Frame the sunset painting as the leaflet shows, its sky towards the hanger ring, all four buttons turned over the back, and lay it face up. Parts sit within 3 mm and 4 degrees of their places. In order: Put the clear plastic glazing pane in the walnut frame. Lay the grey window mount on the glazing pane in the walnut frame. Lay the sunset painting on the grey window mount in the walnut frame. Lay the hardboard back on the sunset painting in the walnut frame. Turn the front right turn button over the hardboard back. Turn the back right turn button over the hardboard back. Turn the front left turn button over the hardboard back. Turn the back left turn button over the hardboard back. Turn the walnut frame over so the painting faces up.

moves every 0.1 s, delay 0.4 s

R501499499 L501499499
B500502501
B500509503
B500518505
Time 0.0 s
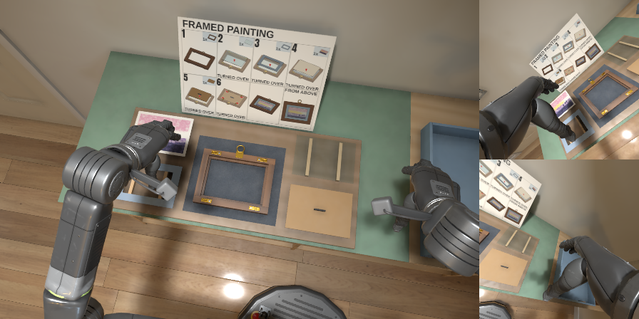C570 R574665291500600500534500594096t515488623i521606624m504606625r487607622l472604602e634637231 L455669313500600500467500406096t515512623i521394624m504394625r487393622l472396602e422665232

B500528508
B499536511
B499543513
L499499499 B499549514
B499554515
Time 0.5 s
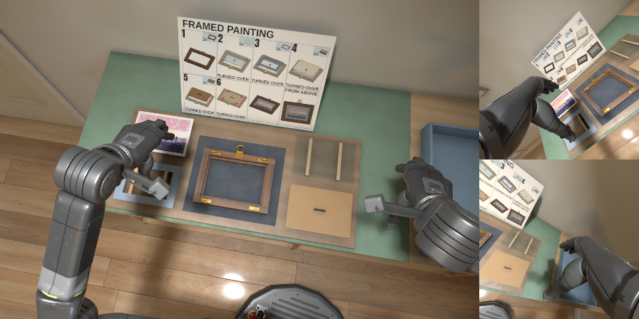C570 R569665293500600500533500594096t515488623i521606624m504606625r487607622l472604602e630637233 L450669313500600500467500405096t515512623i521394624m504394625r487393622l472396602e418665232

B499557517
B499559518
B499560518
B499558517
B499556516
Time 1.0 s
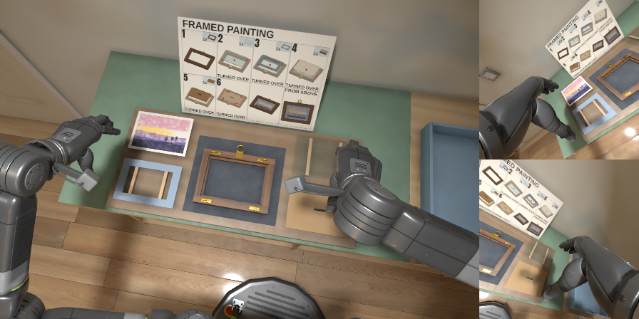C570 R539665302500600500528500596096t515488623i521606624m504606625r487607622l472604602e605637244 L418669316500600500472500404096t515512623i521394624m504394625r487393622l472396602e393665233

B499552515
B499547514
B499539512
B499532509
B500523507
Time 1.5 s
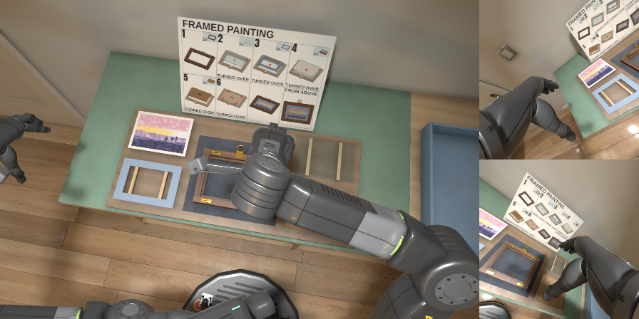C570 R502665311500600500522500598096t515488623i521606624m504606625r487607622l472604602e572637257 L381670318500600500479500402096t515512623i521394624m504394625r487393622l472396602e361665233

B500514504
hold
hold
hold
hold
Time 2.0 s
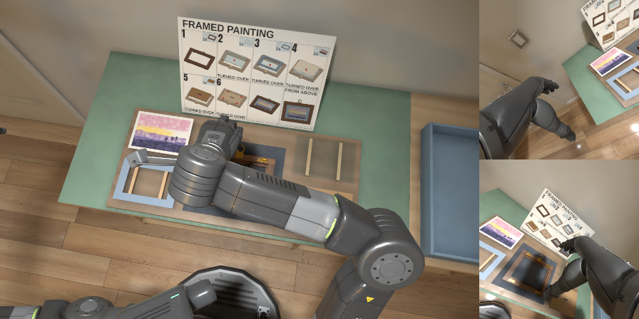C570 R480665314500600500518500598096t515488623i521606624m504606625r487607622l472604602e551637264 L359669317501600500482500402096t515512623i521394624m504394625r487393622l472396602e341664231

hold
hold
hold
hold
hold
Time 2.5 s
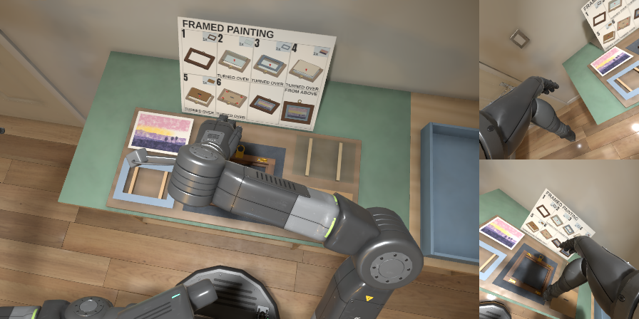C570 R481665314500600500518500598096t515488623i521606624m504606625r487607622l472604602e549637265 L359669317500600500482500402096t515512623i521394624m504394625r487393622l472396602e340665231

hold
hold
hold
L501502500499498498500
L501506500498496494500
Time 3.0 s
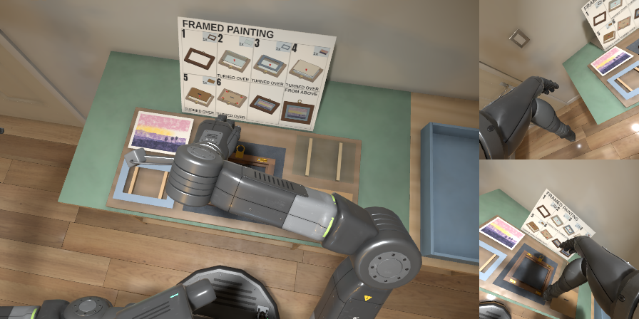C570 R480665314500600500518500598096t515488623i521606624m504606625r487607622l472604602e549637265 L359669317500600500482500402096t515512623i521394624m504394625r487393622l472396602e339665231

L502512501497494490500
L503517503495492487500
L505522505493489484500e494522509
L509525507491487481500e493529513
L515528510489486479500e494532518
L522530513486486477500e496532520
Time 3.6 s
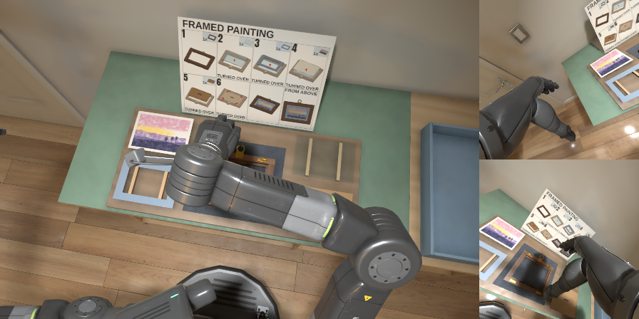C570 R480665314500600500518500598096t515488623i521606624m504606625r487607622l472604602e549637265 L359671317506600498486499401096t515512623i521394624m504394625r487393622l472396602e338667232

L529530515484486477500e499532526
L537528517482486478500e501530531
L545527519479487479500e506529537
L553522519477487481500e509525541
L560519518476488485500e514520545
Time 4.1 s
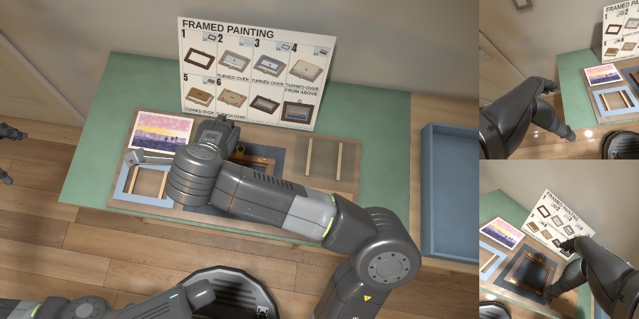C570 R480665314500600500518500598096t515488623i521606624m504606625r487607622l472604602e549637265 L366685321543589487506483402096t515512623i521394624m504394625r487393622l472396602e336681239

L565513516475489489500e518513546
L568509513475489494500e522506547
L569505509476489498500e525498546
L569503504478489503500e527491543
L565501501480488507500e530486541
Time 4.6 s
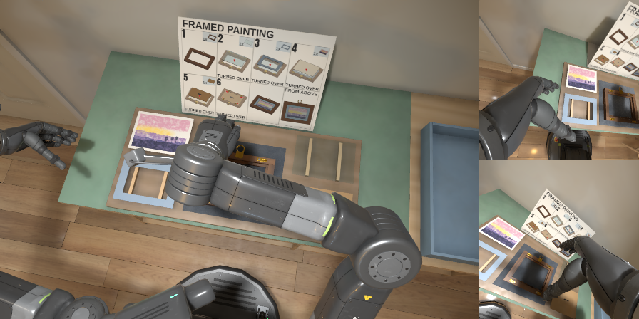C570 R480665314500600500518500598096t515488623i521606624m504606625r487607622l472604602e549636265 L391698331575561473515445418096t515512623i521394624m504394625r487393622l472396602e339695258

L561500497483487510500e532480538
L555500495486487513500e531477532
L547499493490487514500e531473527
L540498492492486515500e530472522
L533499492495486515500e528472517
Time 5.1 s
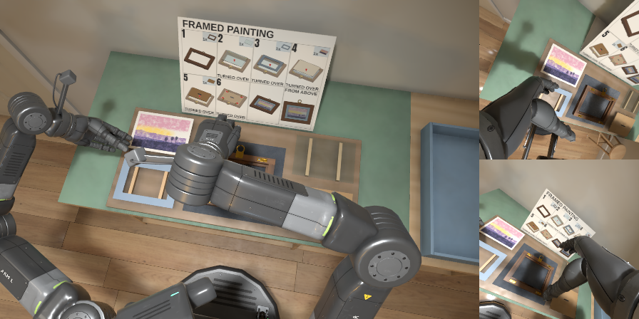C570 R480665315500600500518500598096t515488623i521606624m504606625r487607622l472604602e549637265 L425700335582547467528418450096t515512623i521394624m504394625r487393622l472396602e352693281

L526499493497487514500e524474512
L520499494499488513500e522475509
L514499496500490511500e519480507
L510498497501492508500e514485505
L507498497501494505500e509488501
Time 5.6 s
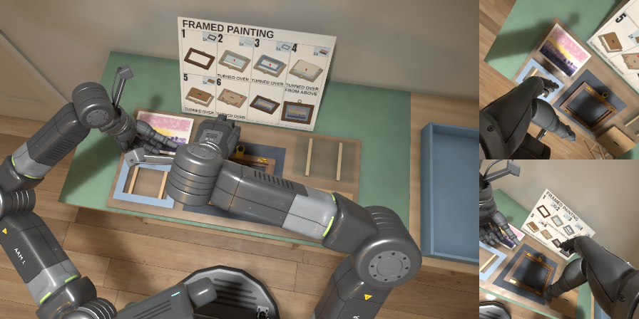C570 R480665314500600500518500598096t515488623i521606624m504606625r487607622l472604602e549636265 L448701333575561476556421475096t515512623i521394624m504394625r487393622l472396602e367680295

L504499497501497503500e505494501
L502499498e503498501
hold
L501498499500500500500
hold
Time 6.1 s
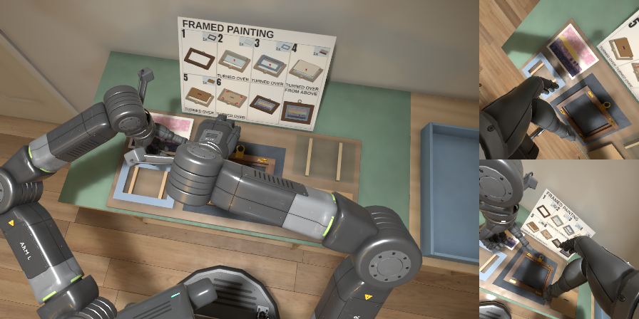C570 R480665314500600500518500598096t515488623i521606624m504606625r487607622l472604602e549636265 L454702332567573488572432487096t515512623i521394624m504394625r487393622l472396602e375670298

hold
hold
hold
L501498498
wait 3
R506503500499502501500t500503501i500497501m500497500r500497500l500498501 L505500500t500497501i500503501m500503500r500503500l500502501
R512507502499505503500t500508501i500492501m500491500r500491500l500494503 L510502501500500499500t500492501i500508501m500509500r500509500l500506503
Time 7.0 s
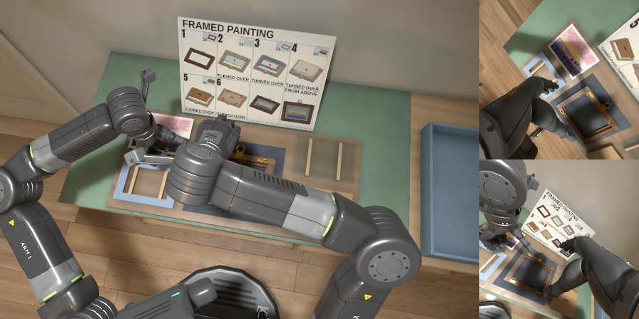C570 R480665314500600500518500598096t515488623i521606624m504606625r487607622l472604602e549636265 L455702332566574488573433487096t515512623i521394624m504394625r487393622l472396602e376669298

R524516505497510505500t500512501i500489501m500488500r500488500l500492504 L519505502500500498500t500488501i500511501m500512500r500512500l500508504
R534523508496515507500t500512500i500488500m500488500r500488500 L527508504500500497500t500488500i500512500m500512500r500512500
R544531511494519509500t500511500i500489500m500488500r500488500l500495502 L535510505501500496500t500489500i500511500m500512500r500512500l500504502
R549534512494521510500t500512500i500489500m500488500r500488500l501493503 L539512506501500495500t500488500i500511500m500512500r500512500l501507503
R550536512493522510500t500506500i500498500m500499500r500494500l501492503 L541512506500501495500t500494500i500502500m500501500r500506500l501509503
R550536512493522510500t501516500i500494500m500497500r500495500l500490502 L540512507500501495500t500484499i500507500m500503500r500505500l501510502
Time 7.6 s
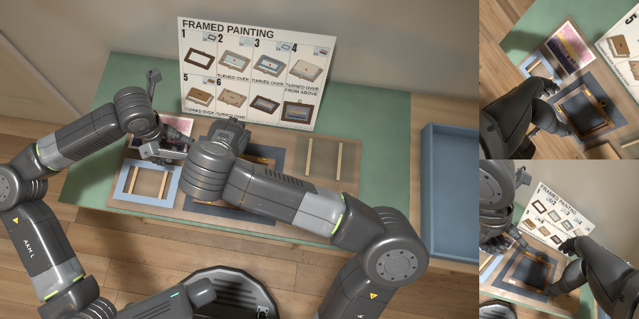C570 R486670316495600497527504596083t515498624i521596626m504596625r488596622l472598606e553638265 L460703333568573488572431487083t515502625i521404626m504404625r488403622l472402606e378670299

R550536513494523510500t500503500i500497500m500497500r500498500l500494501e532525493 L540512506501501495500t500497500i500503500m500503500e527505510
R550537512494523509500t500508500i500495500l500497500e529524491 L539513506501500494500t500492500i500505500e527506509
R550536512494523508500t499496500i500499500m500498500 L540513506501500494500t500504500i500501500m500503500e527507508
R549536512494523507500m500499500 L539513507501500495500
R548536512494524506500m500499500 L539512507501501495500
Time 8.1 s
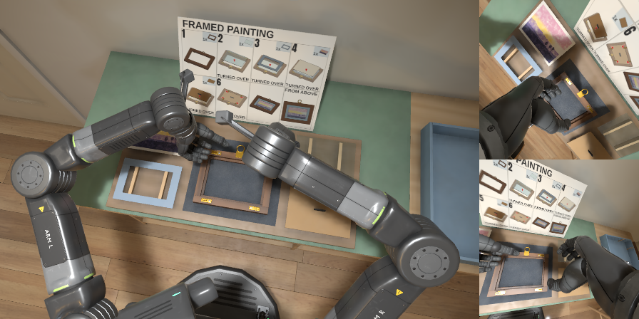C570 R510688323475596491558522578056t516514625i521584626m504586625r488584622l473585610e570651265 L480710337573567487566426486055t515485624i521416626m504414625r488416622l473414609e391673306

R548537511494524504500t500498500 L539513507500501495500t500502500
R548536511494524503500 L539512507500500494500
R547536512494525503500 L539512507501500494500
R547536512494525502500 L539513506501500494500
R546535512494524502500 L538512506501500495500
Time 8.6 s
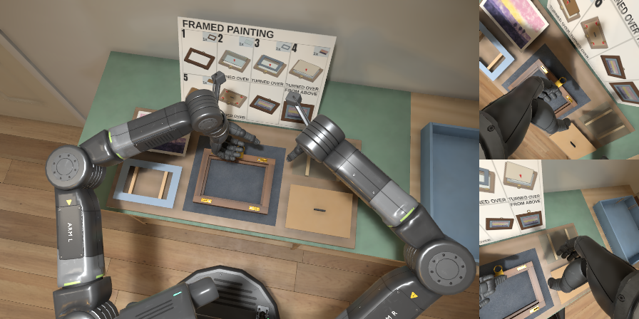C570 R535707330459591494580539545054t515513625i521582626m504582625r488583622l473584610e583663261 L500716341579561487559421485054t515487624i521419626m504418625r488418622l473415609e406677310

R543532510495522502500e501515505 L534511506501500495500
R536527508496520502500e499512506 L530509505501500496500
R525519505497514501500e497507507 L521507504500500497500
R515511503498509500500e497506506 L512504502500500498500
R506504502 L504501501
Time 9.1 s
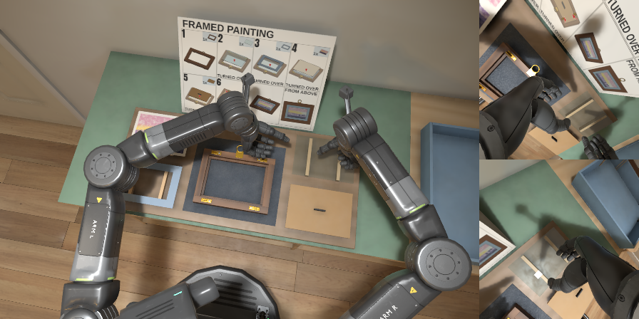C570 R556724337454589502589545507054t515512625i521582626m504582625r488583622l473584610e587673261 L519723345583554487552416484055t515488624i521419626m504418625r488418622l473415609e422683312

hold
hold
hold
hold
R499498499
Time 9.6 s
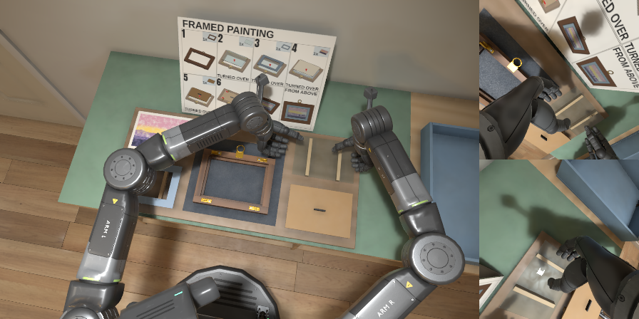C570 R569734340453588508587547485054t515512625i521582626m504582625r488583622l473584610e587677262 L529726347586550487548414483055t515488624i521419626m504418625r488418622l473415609e432686311

R498497499 L497498499
R498497498
L497498500
hold
L499499499
hold
R499499499 Lt500495500i500505500m500505500r500505500l500505500
R498501499
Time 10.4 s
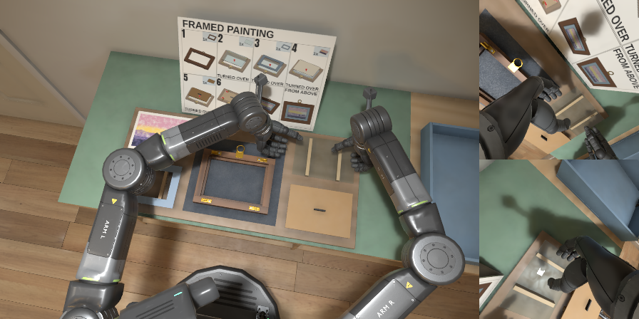C570 R569733340454588508587547485054t515512625i521582626m504582625r488583622l473584610e587677262 L529726347586550487548414483055t515488624i521419626m504418625r488418622l473415609e431686311

R498504499 Lt500495500i500505500m500505500r500505500l500505500
R499507500 Lt500496500i500506500m500505500r500505500l500505500
R499508500 Lt500496500i500506500m500505500r500505500l500505500
R500506499 L499499499i500506500m500505500r500505500l500505500
R499505498 L501500498t500496500i500506500m500505500r500505500l500505500
R500504499 L504503497t500496500i500506500m500505500r500505500l500505500
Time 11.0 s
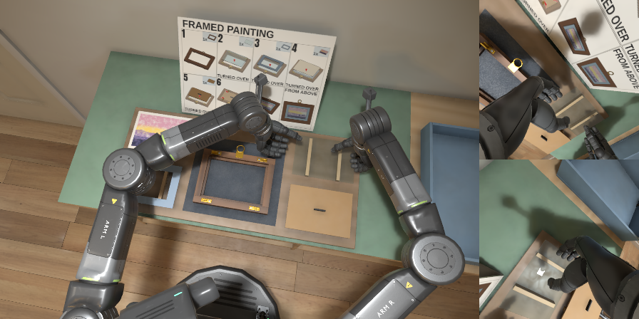C570 R568734340454588508587547485054t515512625i521582626m504582625r488583622l473584610e587677262 L529726347586550487548414483046t515483624i521423626m504423625r488422622l473420609e431686311

R500504499 L508505497t500496500i500506500m500505500r500505500l500505500
R500502499 L512507497t500496500i500506500m500505500r500505500l500505500
R499501499i500501500 L514508496t500496500i500506500m500505500r500505500l500505500
Ri500502500 L514509495500501499500t500496500i500506500m500505500r500505500l500505500
L512507495t500496500i500506500m500505500r500505500l500505500
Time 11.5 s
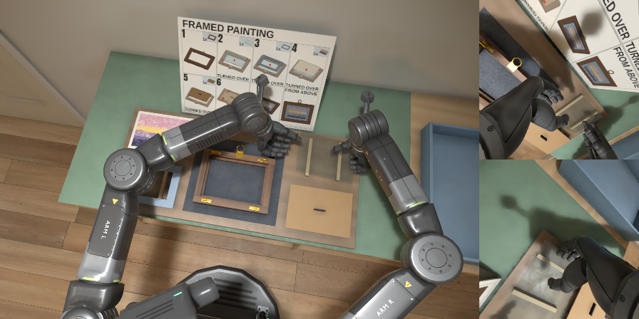C570 R569738340454588508587547485054t515512625i521581626m504582625r488583622l473584610e587679262 L530727347586550487548414483032t515478624i521433626m504430625r488430622l473428609e432687311

Ri500503500 L508505497t500495500i500506500m500505500r500505500l500505500
Rm500501500 L505502498t500495500i500507500m500505500r500505500l500505500e506498497
Lt500495500i500506500m500505500r500505500l500505500
Ri500504500 Lt499495500m500506500r500505500l500505500
Lt499495500i500503499m500506500r500505500l500505500
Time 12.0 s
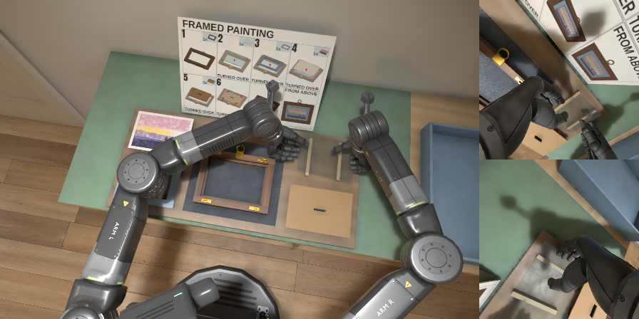C570 R569739340454588508587547485053t515512625i521580625m504581625r488583622l473584610e588679262 L537731345586550486547413483018t515472624i521442626m504438626r488438622l473436609e439689309

Lt500495500m500505500r500505500l500505500
Ri500504500 Lt500495500
R499500499 L499498499t501490496i499507497m500502498r500506500l500506500
R500498499 L499495499t502479491i499513495m500504497
R502493498 L499490499t504470485i498518492m500506496
